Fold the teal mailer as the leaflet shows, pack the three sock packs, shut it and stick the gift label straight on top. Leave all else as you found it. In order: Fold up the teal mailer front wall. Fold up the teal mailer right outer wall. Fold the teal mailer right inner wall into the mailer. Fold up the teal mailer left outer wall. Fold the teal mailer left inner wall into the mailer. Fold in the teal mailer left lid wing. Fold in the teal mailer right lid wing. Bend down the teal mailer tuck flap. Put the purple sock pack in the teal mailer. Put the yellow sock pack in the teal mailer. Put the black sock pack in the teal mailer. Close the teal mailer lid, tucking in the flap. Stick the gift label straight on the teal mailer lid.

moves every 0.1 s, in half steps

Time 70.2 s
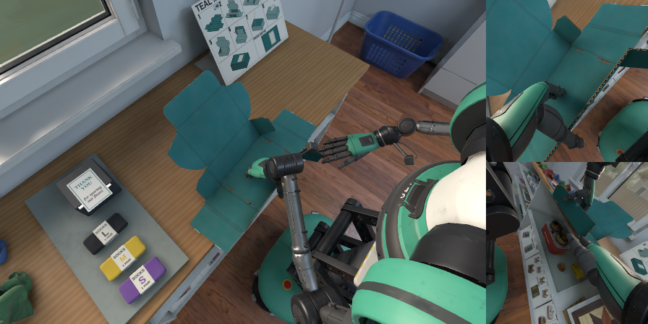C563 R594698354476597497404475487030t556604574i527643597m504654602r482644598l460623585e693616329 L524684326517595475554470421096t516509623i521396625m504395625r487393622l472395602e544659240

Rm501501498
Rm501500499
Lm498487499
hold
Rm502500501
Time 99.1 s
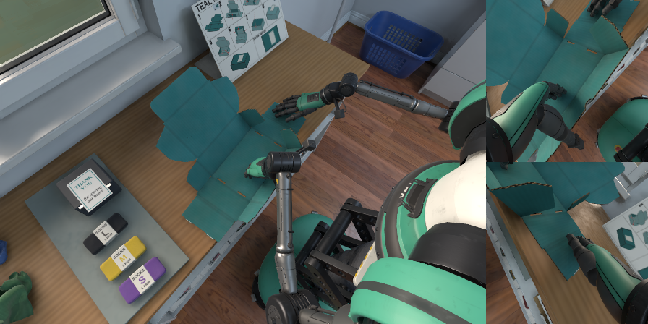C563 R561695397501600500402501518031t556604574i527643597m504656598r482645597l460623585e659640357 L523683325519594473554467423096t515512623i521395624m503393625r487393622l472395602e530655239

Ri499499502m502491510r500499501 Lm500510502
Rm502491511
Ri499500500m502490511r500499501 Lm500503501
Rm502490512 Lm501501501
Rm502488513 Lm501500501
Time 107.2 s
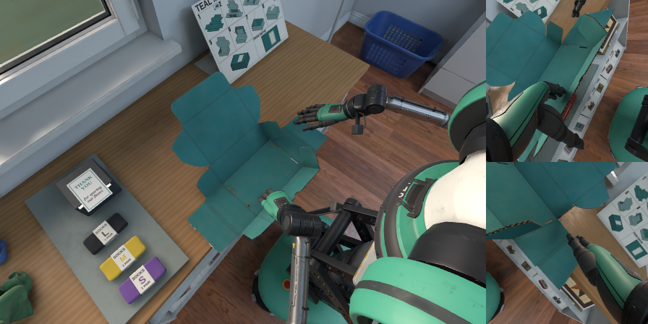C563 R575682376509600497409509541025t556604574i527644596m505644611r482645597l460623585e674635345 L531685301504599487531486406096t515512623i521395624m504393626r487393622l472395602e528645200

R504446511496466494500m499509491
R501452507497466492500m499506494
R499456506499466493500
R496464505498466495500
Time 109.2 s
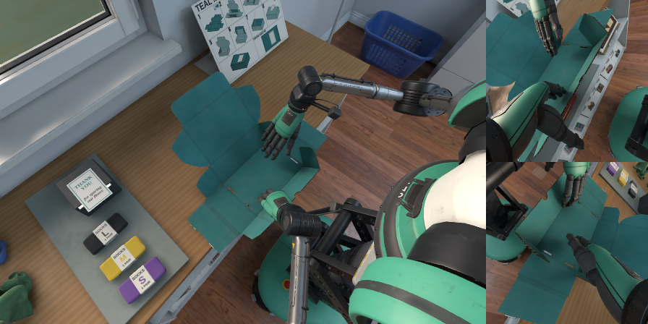C563 R544677365529592526432539437030t556604574i527644596m504654602r482645597l460623585e626636372 L531685301504599487531486406096t515512623i521394624m504393626r487393622l472395602e528645200

R491556496
R502540501
R505534504
R511540505
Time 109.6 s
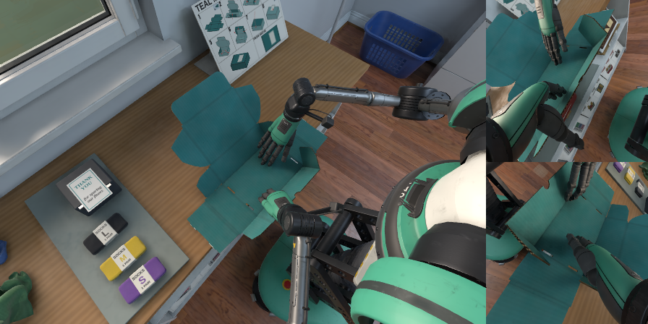C563 R542685365526593526432537436031t556604574i527644596m506656599r482645597l460623585e627638370 L531685301504599487531486406096t515512623i521394624m504393626r487393622l472395602e528645200

R515544510m498497503
R515538510m499496505
R513532506m498492511
Ri499498502m498489515r500497503
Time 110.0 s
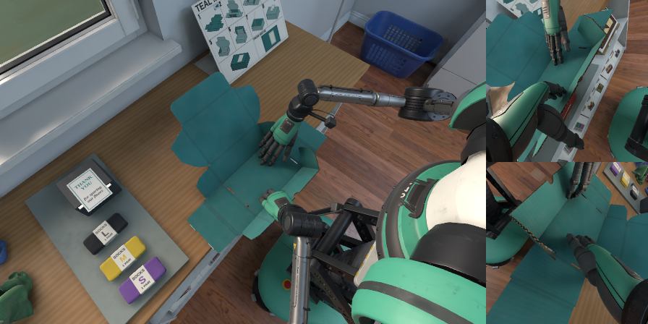C563 R544688366521595523431531435035t556604574i527646594m505662590r482647594l460623585e631638370 L531685301504599487531486406096t515512623i521394624m504393626r487393622l472395602e528645200

Ri499497503m498488516
Ri499497504r500496504
Ri499497504m498488516r500497504
Rm498486517
Ri500496504m498485518r500497504
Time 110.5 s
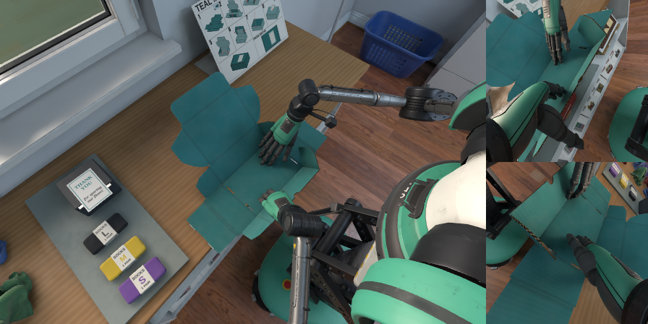C563 R543688366520595523431530435034t556604574i527645595m505661592r482646596l460623585e631638370 L531685301504599487531486406096t515512623i521394624m504393626r487393622l472395602e528645200

Ri500496505r500496505
Ri500496505
Rm498484518
Ri499497503m498483519
Rm498482520
Rm498480520r500498502
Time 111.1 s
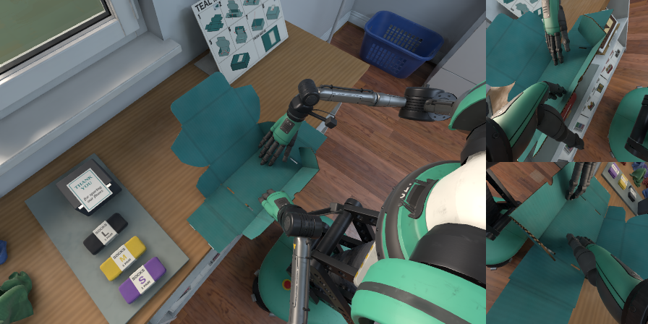C563 R543688366520595522431530434032t556604574i527643597m505659594r482645598l460623585e631638370 L531685301504599487531486406096t515512623i521394624m504393626r487393622l472395602e528645200

Ri500497503m497479521
Rm498478522
Rm498477522r501498502
Rm498476523
Rr501499501
Rm498475523
Rm498474524
Rr501500500
Rm498473525
L501498512505504503500
Ri500499501 L511492528516510508500
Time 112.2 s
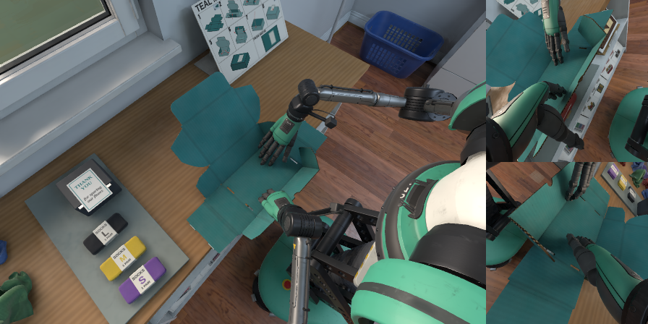C563 R543688365520596522431529434031t556604574i527642598m504658596r482644598l460623585e631638370 L531685301504599487531487406096t515512623i521394624m504393626r487393622l472395602e528645200

Rr500500499 L517488539525514512500
Rm498473525r500501499 L515488543530516512500
L509492542532516511500
Rm498472525 L501496540532516511500
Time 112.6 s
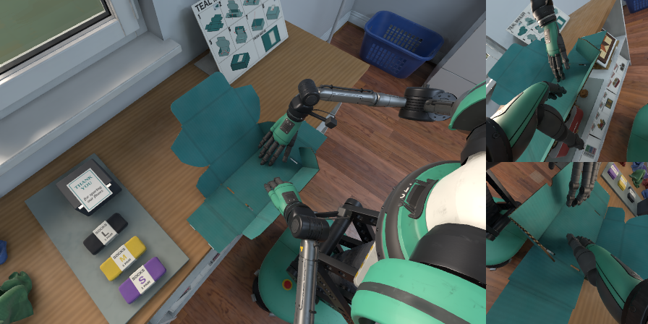C563 R543688365519596522431529434031t556604574i527642598m504658596r483645597l460623585e631638370 L534683310494600508520509402096t515512623i521394624m504393626r487393622l472395602e529645199

Ri500500501m498471526 L490502535523510507500
L481506531509500500500
Ri500501500m498470526 L479506525494490495500
L481504517486484493500
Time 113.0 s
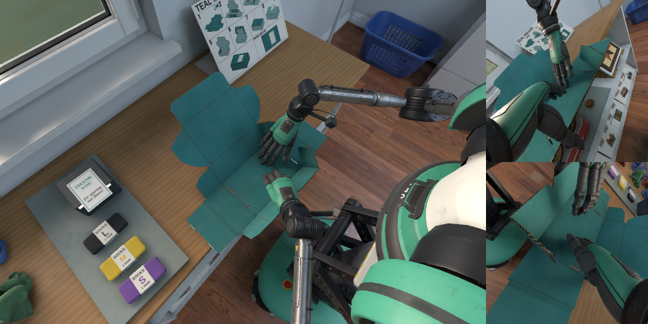C563 R543687365519596522431529434031t556604574i526642599m504657597r483645597l460623585e631638370 L532683316493598518516519403096t515513623i521394624m504393626r487393622l472395602e529646201

Ri501501498m498470526 L483502512482482491500
Rm498469526 L487502509480482491500
L487502509478480490500
Rm499469526 L487502509478480490500
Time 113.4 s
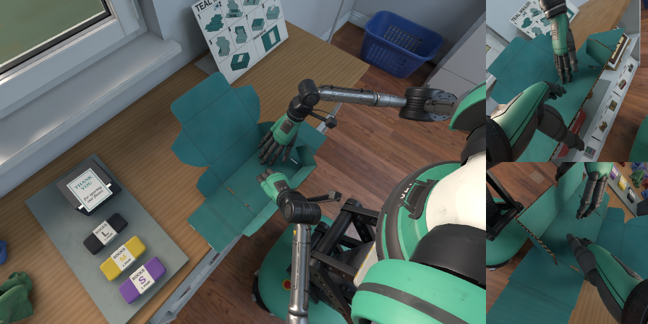C563 R543687365519596522431529434030t556604574i527642599m504657598r483645597l460623585e631638370 L529683317498600502532503405096t515513622i521394624m504393626r487393622l472395602e531651210

Rm499469526 L488502512478480490500t500498501
Ri500502496m499468526 L487504514477480489500
L485504517475478488500t500497501
Ri500503495 L482506518475478488500t500496501
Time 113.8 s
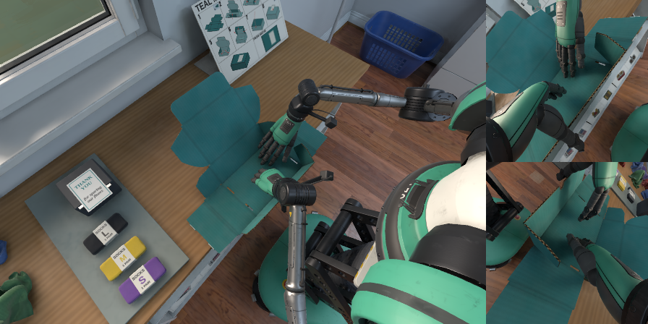C563 R543687365519596522431529434030t556604574i527642600m504656598r483645597l460623585e631638370 L527684318506599489543488411096t515514622i521394624m504393626r487393622l472395602e532655221

Ri501503495 L479502525477480489500
Ri501503494 L474492536477482487500t500496501
Ri501503494 L483492532479488488500
Ri501504492 L499508511485494490500t501497501
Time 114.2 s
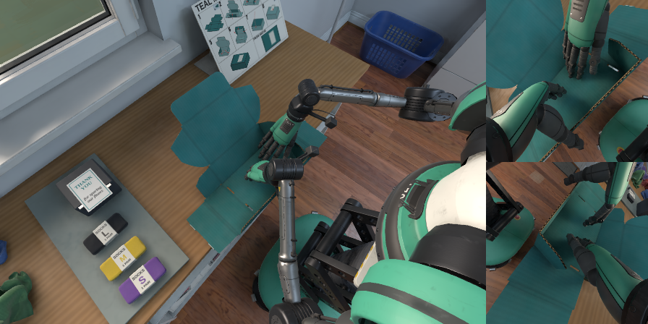C563 R543687365519596522431529434031t556604574i527643598m504656598r483645597l460623585e631638370 L523682323518595474553468421096t515512623i521394624m504393626r487393622l472395602e531656236

Ri500502497 L509522495
Ri500501498 L510526494496500498500
Ri499498503 L507526495
L504526497t501496501m501503501
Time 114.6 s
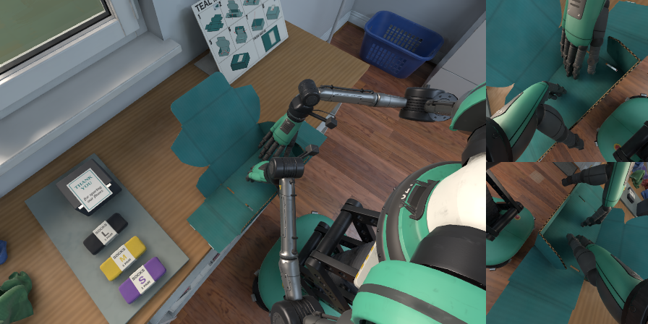C563 R543687365519596522431529434032t556604574i527645595m503656598r483645597l460623585e631638370 L525684322518595473554468422096t515512623i521394624m503391624r487393622l472395602e532656236

hold
Rm500469525 Lt501495501
Lm502503502
Lt501496500
Rm500469525 Lm502504503
Lt500498500m502504503
Rm501469525 Lt500498501
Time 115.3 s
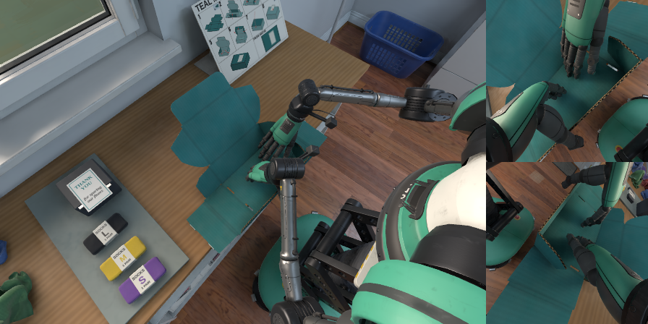C563 R543687365519596522431529434031t556604574i526643597m504656598r483645597l460623585e631638370 L524684323517595474554469422096t516510622i521394624m503393624r487393622l472395602e532656235

Lm502504503
Lt500497501
Lm503504503
Lt499497501
Lt499497501
Lm502504503
hold
L504524495m502505503
hold
Lm502505502
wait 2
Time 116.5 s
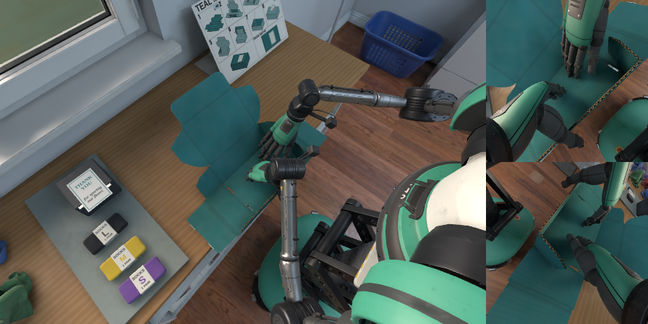C563 R543687365519596522430529434031t556604574i526643597m504656598r483645597l460623585e631638370 L524684323517595475555470422096t515509623i521394624m504393626r487393622l472395602e532656235

hold
Lm503505501
R514520509 L504526495
R509502504 L504528495t499498500
R506484505 L504528495
R505472507
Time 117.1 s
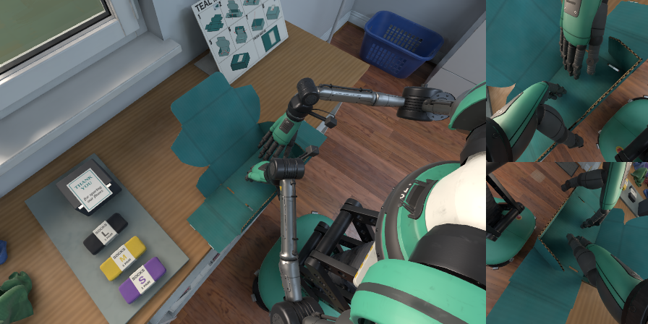C563 R543685364522595523431532435028t556604574i526643597m503650605r483645597l460623585e629638370 L524684323517595475555469422096t515509623i521394624m504394625r487393622l472395602e532656235

R510460507507504486500m501477516 L507528495
R514444502503506493500m501482510 Lt500498501m502503503
R519432502501508498500m500508496 Lt500498501
R527432504497510501500m500521487 Lm502502503
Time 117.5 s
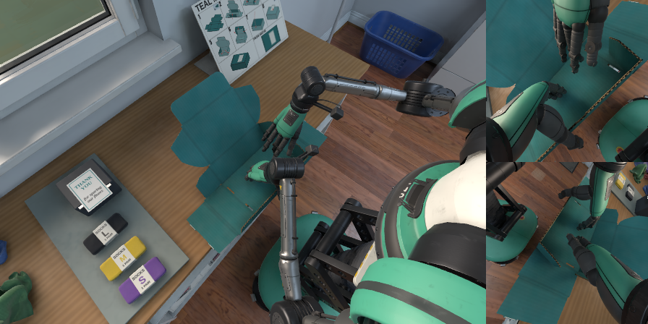C563 R546673365526593524430536438015t556604574i526643597m505624624r483645597l460623585e630635373 L524684323517595475555469422096t515510623i521394624m504396625r487393622l472395602e532656235

R537444515493512505500m499523484 Lm502501503
R552464530491512509500m500515488e569482504 Lt501497501
R562484541488512512500m500508493 Lt501497501m502501502
R569498546487512514500m500507492 Lm502500502
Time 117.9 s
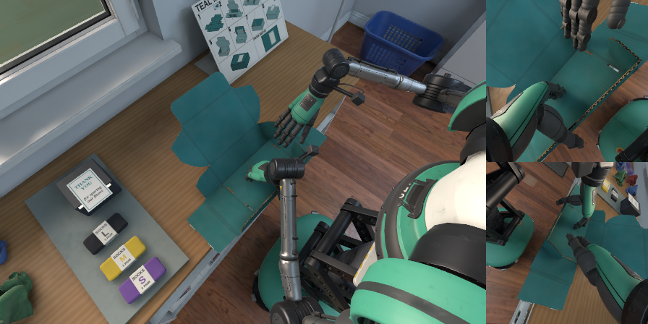C563 R556665370522596517423527442027t556604574i526643597m505649607r483645597l460623585e643631374 L524684323517595475555470422096t515510623i521394624m504396625r487393622l472395602e532656235

R571510543489514515500
R570520534489516515500m500501499 Lt501498500m502499502
R569528522489518515500m500499500e600456466
R567532512490518515500e592468451
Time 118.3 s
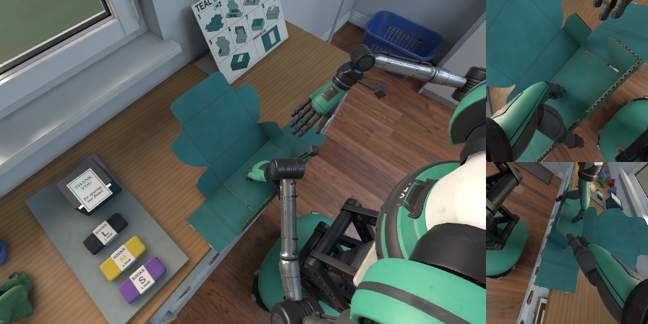C563 R568667376513599508416515448028t556604574i526643597m505651606r483645597l460623585e665622370 L524684323517595475555470422096t516509623i521394624m504395625r487393622l472395602e532656235

R562538501490518515500m500502497e581490432 Lm503498501
R556540489492518516500m500504496
R550544475492520516500 Lm503497501
R543548461492520516500 Lm503497502
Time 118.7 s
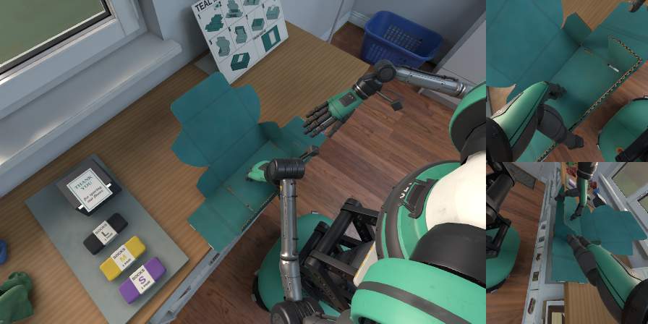C563 R581674375500600501408501460029t556604574i526643597m505653602r483645597l460623585e680623353 L524684323517595475555470422096t516509623i521394624m504395625r487393622l472395602e532656235

R539550452493518514500
R538550449495518515500 Lm503497502
R536550448495518515500 Lt499499501
R534552448495516515500 Lm503496501
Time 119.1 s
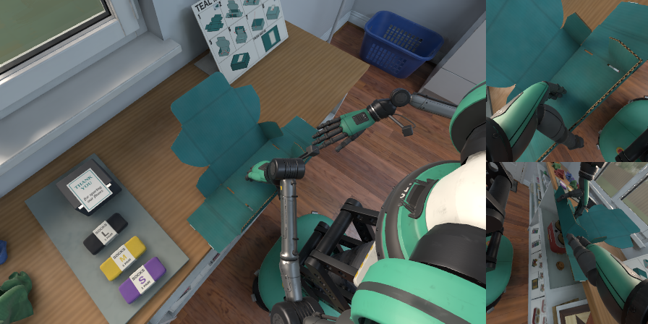C563 R590686364487599497404486475030t556604574i526643597m505654602r483645597l460623585e687625330 L524684323517595475555470422096t516510623i521394624m504395625r487393622l472395602e532656235

R529556445495516515500
R522560444498516514500 Lm503496501
R514548456497512510500 Lm503496501
R504526478
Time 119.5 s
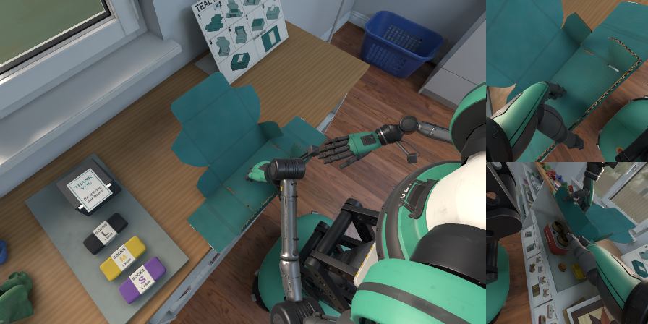C563 R595696353477597497404477485030t556604574i526643597m505654602r483645597l460623585e689625312 L524684323517595475555470422096t515511623i521394624m504394625r487393622l472395602e532656235

Lm503496501
R498502504500500500500
Lm503495501
R499500502 Lt501497500
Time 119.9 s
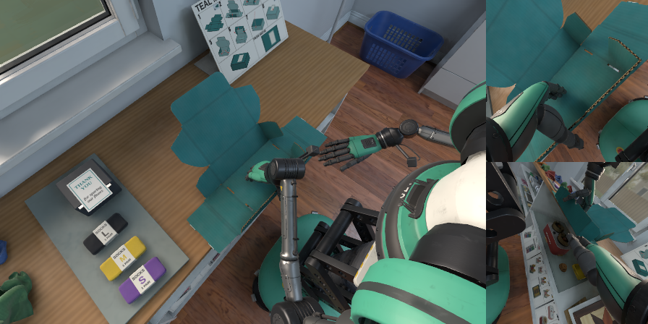C563 R596698352476597497404476486030t556604574i526643597m505654602r483645597l460623585e689625311 L524684323517595475555470422096t515511623i521394624m504395625r487393622l472395602e532656235

hold
hold
hold
Lm503494501
hold
hold
hold
Lm503493501
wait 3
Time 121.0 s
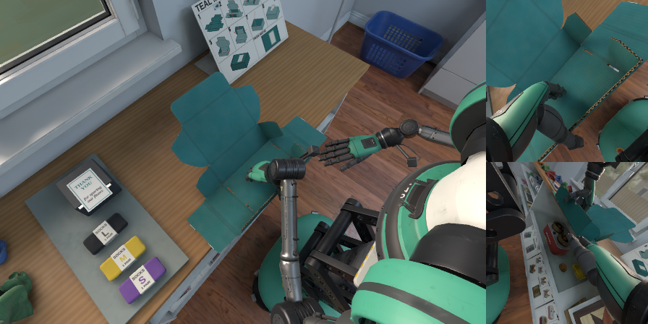C563 R596698352476597497404476486030t556604574i526643597m505654602r483645597l460623585e689624311 L524684323516595475555470422096t516509623i521394624m504394626r487393622l472395602e532656235

hold
Lm503492500
Lt499499500
hold
hold
hold
Lt500499501m503492500
hold
hold
hold
Lm503492500
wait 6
Lm503491499
hold
hold
hold
hold
Lm504492500
hold
Lm504492501
